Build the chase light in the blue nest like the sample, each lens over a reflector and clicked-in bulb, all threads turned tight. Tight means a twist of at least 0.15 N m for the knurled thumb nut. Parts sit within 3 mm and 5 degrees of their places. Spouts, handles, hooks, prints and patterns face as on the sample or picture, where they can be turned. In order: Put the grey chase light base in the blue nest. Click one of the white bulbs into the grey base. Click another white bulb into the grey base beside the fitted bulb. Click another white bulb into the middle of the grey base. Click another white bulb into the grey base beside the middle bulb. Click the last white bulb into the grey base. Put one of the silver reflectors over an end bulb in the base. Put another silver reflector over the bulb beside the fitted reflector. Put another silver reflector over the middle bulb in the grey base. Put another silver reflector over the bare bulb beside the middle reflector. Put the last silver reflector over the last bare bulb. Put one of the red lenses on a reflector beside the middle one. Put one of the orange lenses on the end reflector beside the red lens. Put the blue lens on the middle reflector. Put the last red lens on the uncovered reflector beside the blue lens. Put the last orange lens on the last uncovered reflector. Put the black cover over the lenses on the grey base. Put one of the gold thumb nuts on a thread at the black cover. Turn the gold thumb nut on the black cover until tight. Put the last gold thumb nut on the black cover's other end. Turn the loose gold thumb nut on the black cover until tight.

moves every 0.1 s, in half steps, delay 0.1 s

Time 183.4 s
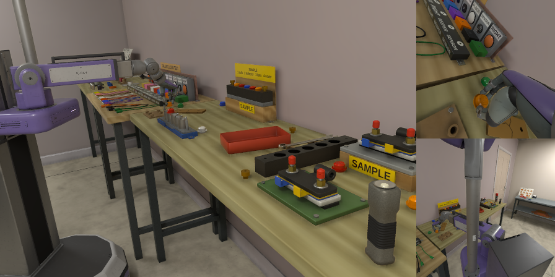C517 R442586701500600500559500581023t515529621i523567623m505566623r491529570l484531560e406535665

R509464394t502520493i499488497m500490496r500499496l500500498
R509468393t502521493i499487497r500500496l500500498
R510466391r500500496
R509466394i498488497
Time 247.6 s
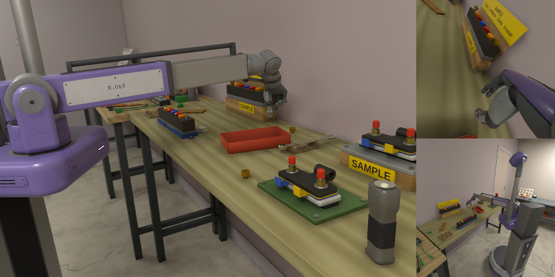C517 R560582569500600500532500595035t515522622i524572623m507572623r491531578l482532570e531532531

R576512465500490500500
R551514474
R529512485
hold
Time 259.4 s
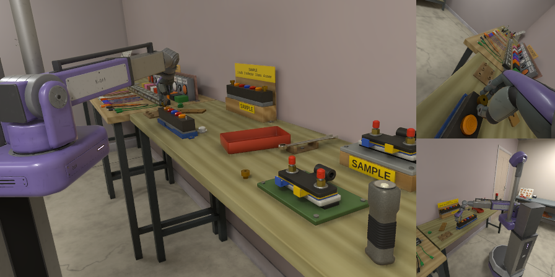C517 R444576645501600500460500592019t515531622i524567623m506564623r492531578l482533570e448527598

R499500498500588500500t501507498i499493499m500497499
R499498498500610500500t501509497i499494499m500497498r500499496l502499496
R499498498501616498500t502510497i499493499m500496499r500499496l502500496
R498498499501616498500t503512496i499492498m500495498r500499496l502500496
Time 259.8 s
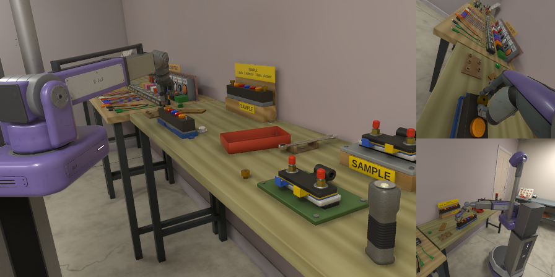C517 R444577645499600499519501598016t514532621i524564623m506563622r492530574l483531566e432527594

R498498499501618496500t503514495i498492498m499495498r500499496l501499496
R500498500501618496500t504515495i498491498m499494498r500499496l500499496
R500498500501618496500t504516494r500499496l500499496
R502498501501618498500m500494498r500499496
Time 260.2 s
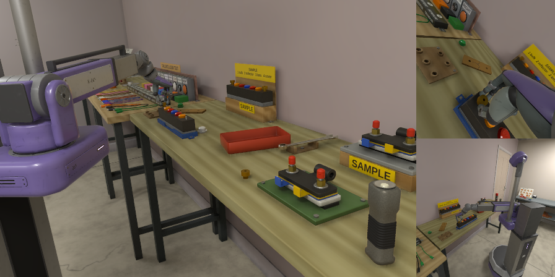C517 R444577645499600500586500552015t514532621i524563623m506562622r492529570l484531560e416527605

R502498501501618498500t503513496i499493499m500496499
R502498501498616499500t501504499i500498500m500499500r500500501l500500501
R504498501498612499500t501500500i500501500m500501500r500501502l500500502
R504498501498598499500t501500500
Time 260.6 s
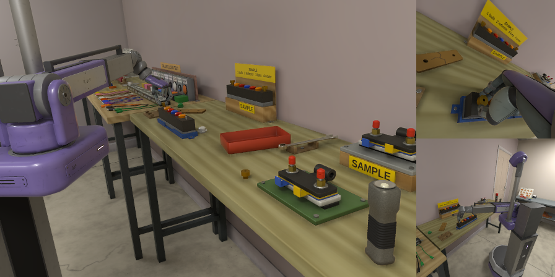C517 R444577645500600501596500472017t513531622i524563623m506562622r492528568l483530559e413527626

R502498501498566499500t501500500i500502500m500501500
R502498499498496499500t502500500i500502500m500501500
R501498498498428501500t502498500i500504500m500503500
R501498496498392501500t503496500i500504500m500505500
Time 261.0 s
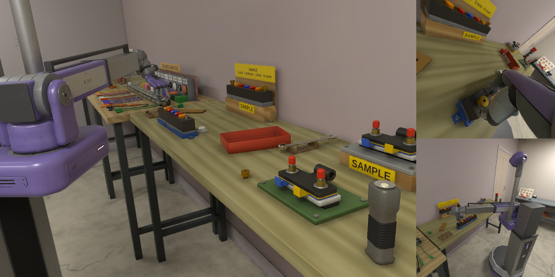C517 R444577646500600500587500451020t512530622i524565623m506564622r492529570l483530560e413527628

R501498496500384500500t502496499m500503499
R501498496502384501500t501498500i500502500m500502500r500500503l500500502
R499498496502384501500m500501500l500500504
R501498496502384501500t500500501r499502506l499501507
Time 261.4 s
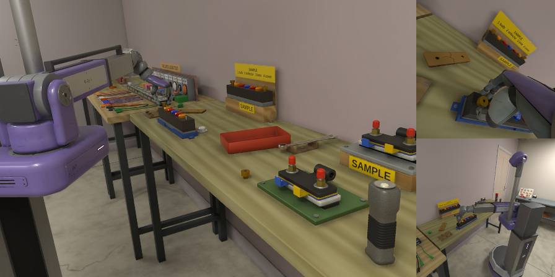C517 R444577645500600499595501530027t514526621i524569623m506568622r492529571l483530561e415527606

R501496496502384501500m500501501r499502505l499501507
R503496497502386501500r499501503l500501503
R503496497502384501500r500501502l500501502
R502498499504384501500m500501500l500501502
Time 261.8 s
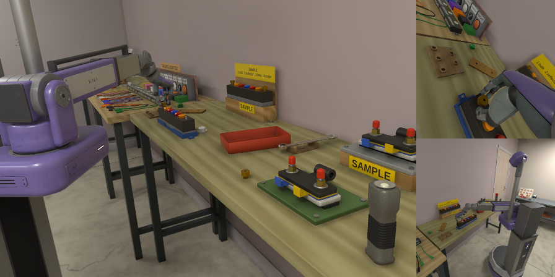C517 R444577645501600498542501591028t514526622i524569623m506569623r491531577l483531567e430527594

R502496499503388503500t501503500i500496500m500498500l499501504
R502496499501404502500t501506500i500493500m500495500
R502496501501426502500i500493499l500501502
R500498500501458502500t500505500i500497500m500495500
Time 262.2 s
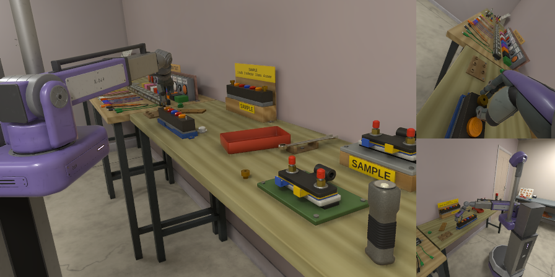C517 R444577645502600500471501596021t515530622i524566623m506566623r491532578l482532570e446527597

R501498498499484502500t500502499i500497499m500499499
Rt500508497i499494499m500497498r500499498l501500499
Rt501514495i498490498m500494497r500499496l501499496
Rt501511496m500495498l502499496
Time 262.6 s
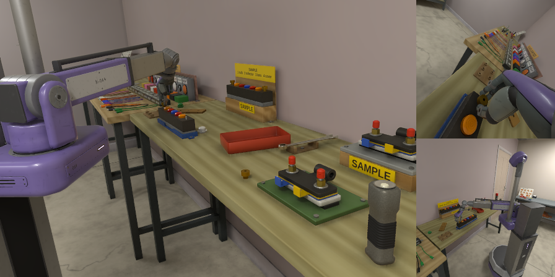C517 R444577645501600500459500591017t515532622i524565623m506563622r491531578l482532570e448527598

Rt501511496r500499496l502499496
R499496498i499490498r500499496l502500496
Rr500499496l501499496
Rr500499496l501499496
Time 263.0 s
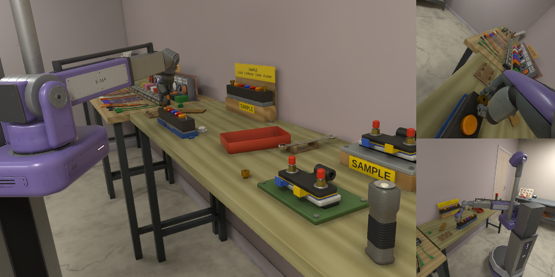C517 R444577645501600500459500591016t515532621i524564623m506562622r492530573l483531564e448527598

Ri499491498r500499496l500499496
hold
Ri499492498r500499496l500500498
R499496498500524500500t502511496r500499496l501501498
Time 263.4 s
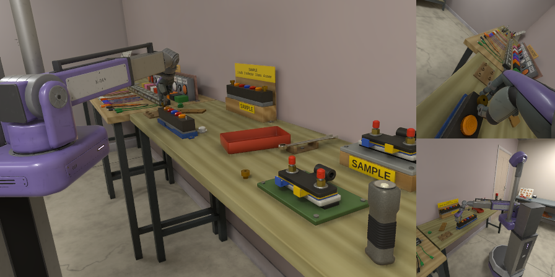C517 R444577645501600500459500591016t515532621i524564623m506562622r492529569l483530559e448527598

R499498498500570500500
R499498496500602500500r500500496l500501498
R499496498502616499500t504513496i498491498m500495499
R498496499502618499500t504514495i498489498m500494498r500500497
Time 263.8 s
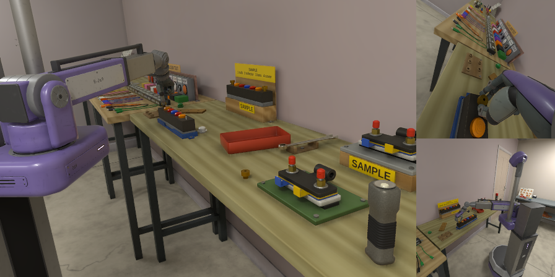C517 R444577645500600499520501598016t514533621i524564623m506563622r492529565l483531557e434527593

R498496499501616498500t505516494m500493497r500500497
R498496499501616498500i498489497
R499496502501618498500t505517494
R499496502501616498500
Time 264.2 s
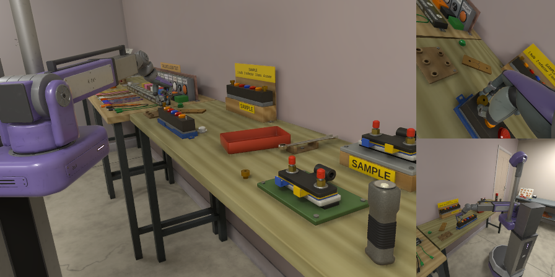C517 R444577645499600500586501552015t514532621i524563623m506562622r492528564l483531556e417527602

R499496502499618498500
R500496500499616498500t502509497i499495499m500497499r500500499
R502496501499616498500t500500499i500500501m500500501r500500501
R502496501498606499500t500499500i500501500m500501500r499500500
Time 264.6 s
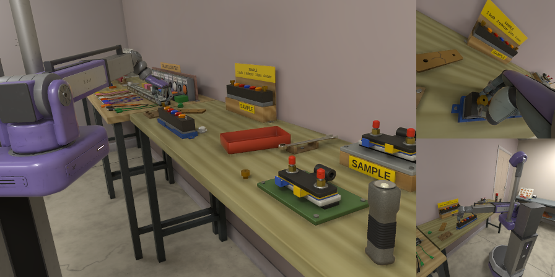C517 R444577646500600501593500463018t513531621i524564623m506563622r492528564l483531556e412527624

R502496501498586499500i500501500r500500499
R502498499498532499500t501500500i500501500m500501499r500500499
R501498498498458499500t502500500i500502500
R501498496498406501500t502497500i500504500m500504500
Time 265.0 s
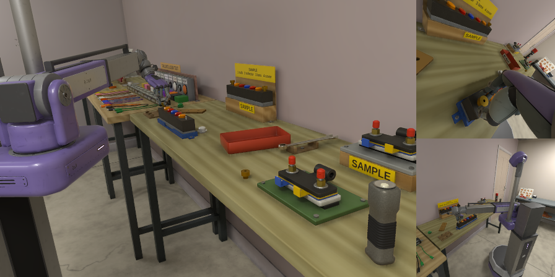C517 R444577646500600500587500451020t513530622i524565623m506564622r492528564l483531556e414527630

R501498496500388500500t502496500
R501498496500386500500t501497500
R499498496500382500500i500502500r500500503l500500505
R501498498502384501500m500501501r499501509
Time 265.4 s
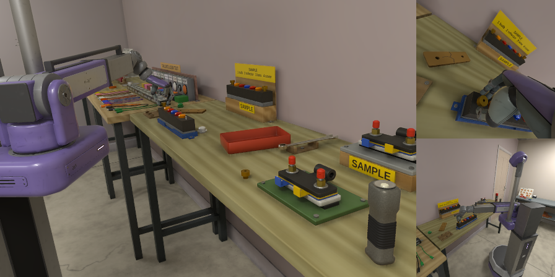C517 R444577645500600499595501531027t515526622i524568623m506568622r492528565l483531557e414527609

R501498496502384501500m500501501l500500509
R501498496502382501500m500502501l500500507
R503496497502386501500m500501500r500501503l500500506
R505496497503384503500r500501503l500500504
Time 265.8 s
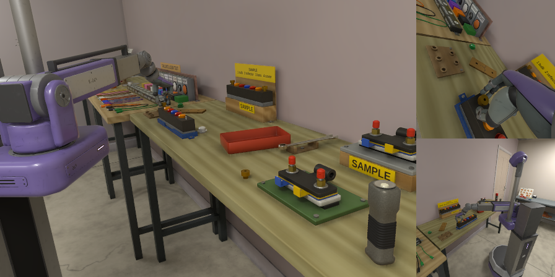C517 R444577645501600498542501591028t515526622i524569623m506569623r491530574l482531565e427527595

R505496497501384502500r500501503l500501504
R504496499503392503500t500503500i499495500m500496500r500501503l500502504
R502496501503412503500t500505500i500493499m500495500r500501502
R501498498501442502500i500493499
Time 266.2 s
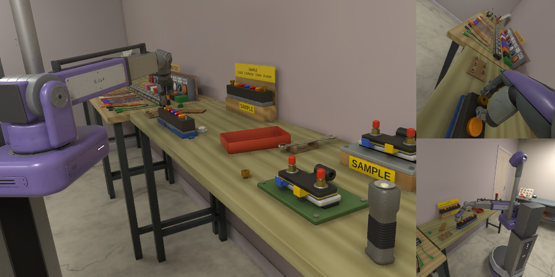C517 R444576645501600500470500595023t515528622i524566623m506566623r492531578l482532569e445527596

R501498498t500504500i500498500m500495500
Rt500504500m500496500l500500501
Rt500501500m500499500
Rt500505498i499495499m500498499r500500498l500499500
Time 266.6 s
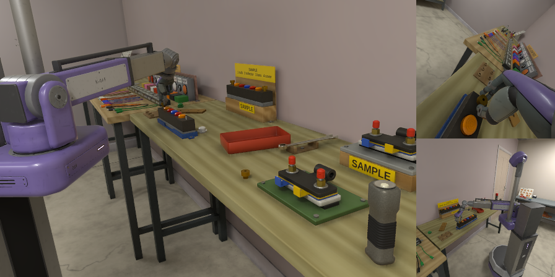C517 R444576645501600500460500591018t515531622i524566623m506563623r492531579l482532570e448527598

R501498498500524500500t501512496i499491498m500494497r500499496l501499496
R499500498500568500500t502516493i498489497m499491496
R499498498500602500500t502516494r500499496l502499496
R499498498500614500500t503516494i498490498m499491497r500499496l502500496
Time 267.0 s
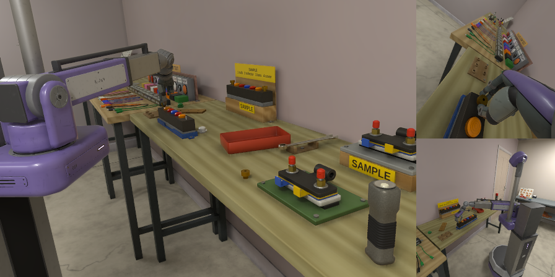C517 R444577645500600499500501600015t514533621i524564623m506562622r492530575l483531566e439527594

R498498499501616498500m500492497r500499496l502500496
R498498499501616496500r500499496l501499496
R498498499501618496500r500499496l500499496
R500498500501616498500
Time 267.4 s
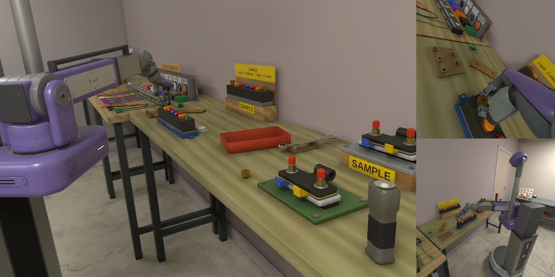C517 R444577645499600500573501568015t514532621i524563623m506561622r492529571l484530561e420527599

R499498502501616498500t504517494r500499496l500500497
R499498502501618498500r500499496
R499498502499618498500t503509497i499496499m500496498r500500499l500500499
R502498501498618499500t501500500i500501500m500499500r500501502l500500501
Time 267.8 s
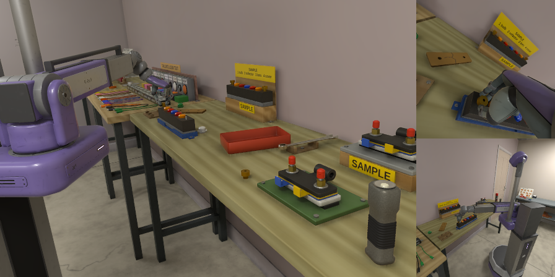C517 R444577645500600501600500492015t513532621i524563623m506561622r492528567l483530558e412527618

R502496501498606499500m500501500l500500502
R502496501498586499500t501500500i500501500
R500498500498532499500t501500499i500501500m500501499
R501498498498458501500t502499499i500502500m500501499
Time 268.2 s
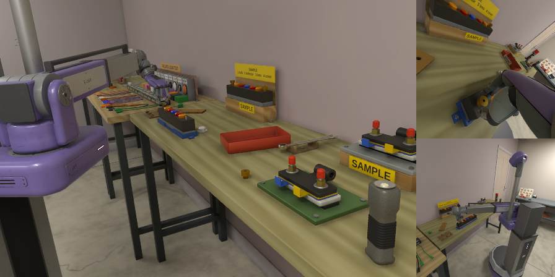C517 R444577646501600501580500441019t512530622i524564623m506563623r492529570l483530560e415527634

R501498498498406501500t502495500i500505500m500505500l500500501
R501498498500388500500t503494501i500505500m500507501r500501503l500500504
R499498498500384500500t502496501r500500504l499501508
R499498496500384500500t501499500m500502500r499501506
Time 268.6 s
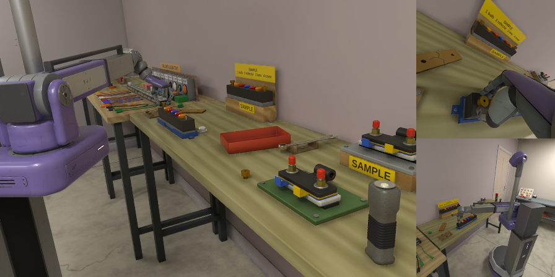C517 R444577646500600499599500511029t515525622i524569623m506569623r492530573l483530563e413527614

R501498496502386501500r499501503
R502498494502384501500t500501500r500501503
R501498496502382501500r500501502l500501502
R503498497502384501500l500501502
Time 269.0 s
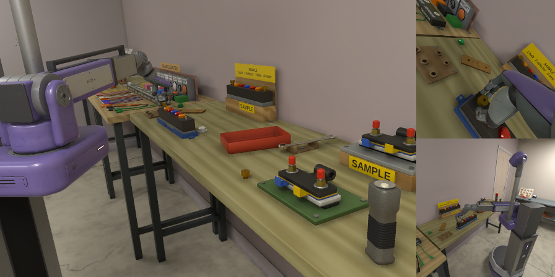C517 R444577645501600498559501580029t515526622i524570623m506569622r492531577l482531568e423527597

R503496497503384503500l500501503
R503496497501384502500
R504496499501394502500t500503500i500495500m500498500
R504496501501414502500t500505500i500494500m500496500
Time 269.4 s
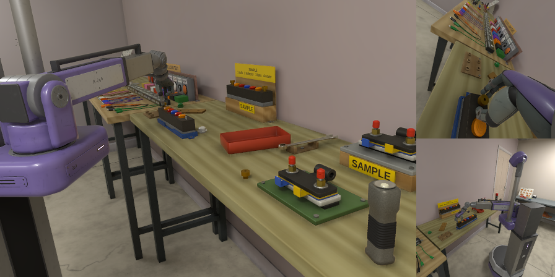C517 R444577645502600499484501599028t515526622i524569623m506569622r491531578l482532570e442527595

R502496501501444502500i500493499
R499498498501472502500t500504500i500497499m500496500
Rt500504500m500496500
Rt500504500i500499500m500496500
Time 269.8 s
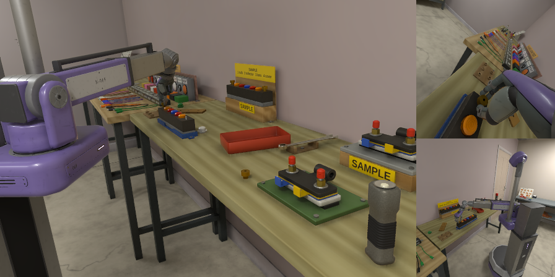C517 R444577645501600500459500591019t515532622i524566623m506564623r491531578l482532570e448527598

R501496498499500502500t500502499i500498500m500499500
Rt501508497i499493499m500497498r500499497l501500498
Rt501511495i499492498m500495497r500499496l502499496
R501498498500526500500t501511496
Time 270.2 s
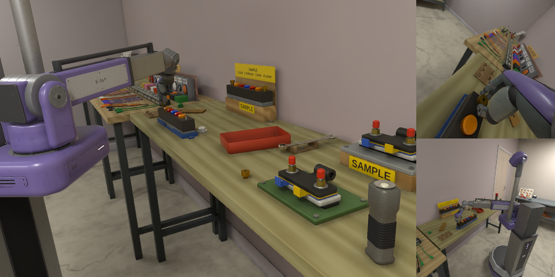C517 R444577645500600500459500591017t515533621i524565623m506563622r491531577l482532568e448527598

R499498498500570500500t501511496i499491498m500494498r500499496l502499496
R499498498500602500500t502513496r500499496l502499496
R499498498501612498500t503514495i498491498m499493498r500499496
R498498499501616498500t504516495i498490498m499492498r500499496l501499496
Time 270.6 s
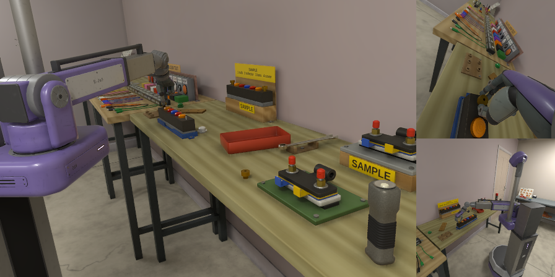C517 R444577645500600499520501598016t514533621i524564623m507563622r492530573l484530563e434527593

R498498499501616498500t504516494m499492497r500499496
R498498499501616498500r500499496l500500497
R500498500501616498500r500499496
R500498500501618498500
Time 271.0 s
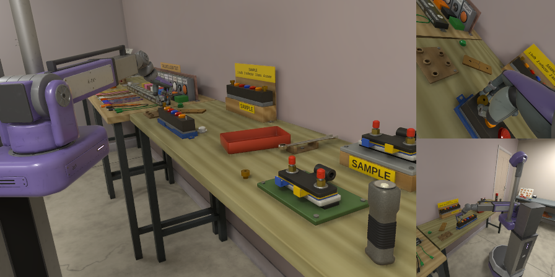C517 R444577645499600500586501551015t514533621i524564623m506562622r492529569l484530559e417527603

R500498500499616498500t504517494r500500496l500501499
R502498501499616498500t502509497i499495499m500497499r500500498
R502498501498618499500t500500499i500500499m500500501r500500501l500500501
R502498501498606499500t500499500i500501500m500501500l500500501
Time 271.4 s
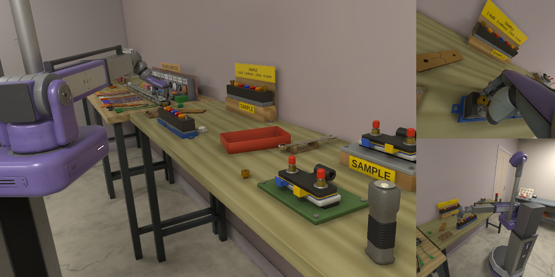C517 R444577645500600501596501472017t514532621i524564623m506562622r492528567l483530558e412527624

R502498501496586499500i500501500
R501498498498532499500t501500500i500502500m500501499l500500501
R501498498498458501500t502500500i500502500m500501500
R501498496498406501500t502496500i500505500m500505500
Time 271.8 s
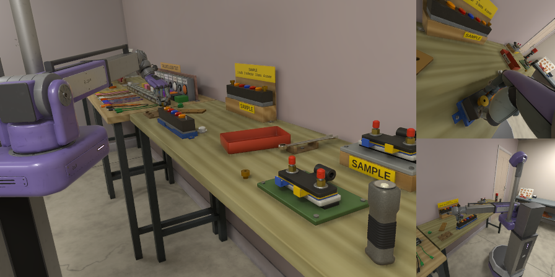C517 R444577646500600500587500451020t513530622i524566623m506564622r492528569l483530559e414527630

R501498496500388500500t502496500
R501498498500384500500
R499498498500382500500m500501500r500501503l500500504
R501498496502382501500l500501506
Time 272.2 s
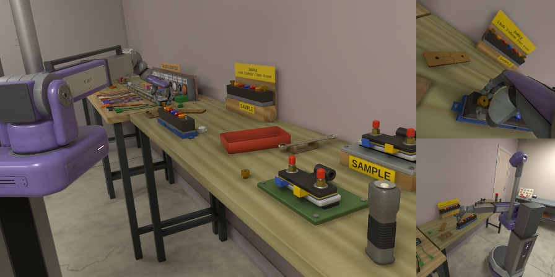C517 R444577646500600499595501530028t515526622i524570623m506569622r492528569l483530560e414527609

R502498494502384501500m500501500r500501503l500501504
R503496497502384501500r500501503l499502505
R502496499502384501500i500499500r499501503l499502504
R503496497504384501500r499501503l500502504
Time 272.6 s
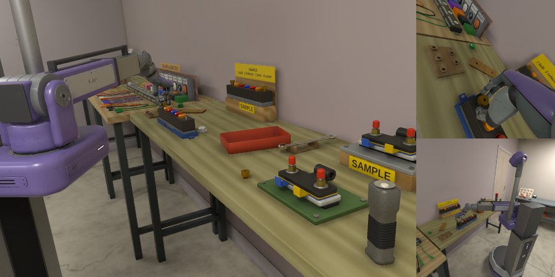C517 R444577645501600498542501591029t515526622i524570623m506569622r492530574l482532566e428527595

R503498497503384503500r499501503
R504496499501392502500t500502500i500497500m500498500r500501503l500500504
R504496501501414502500t500504500i500495500m500494500l500500503
R502496499501444502500m500496500
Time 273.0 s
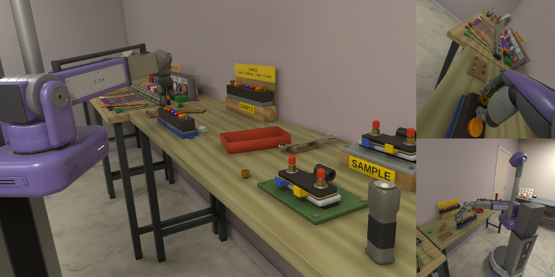C517 R444577645501600500471501596025t515528622i524567623m506568622r491531578l482532570e445527596

R501498498501472502500t500503501i500495500m500496501
Rt500503501i500499500m500496501
Rt500504500
Rt500502499i499497499m500499499r500500499
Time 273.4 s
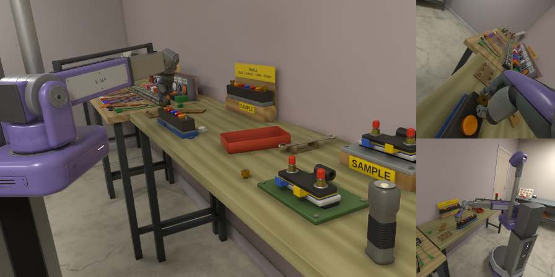C517 R444577645501600500459500591019t515531622i524566623m506563624r491531579l482532570e448527598

R499498498500526500500t501508497i499493499m500496498r500499497l501500499
R499500498498570499500t501514495i499489498m500493496r500499496l501499496
R499498496500602500500t501512496i499492499m500494498r500499496l502499496
R499498498500612500500t502512495i499491498m500494497r500499496l502499496
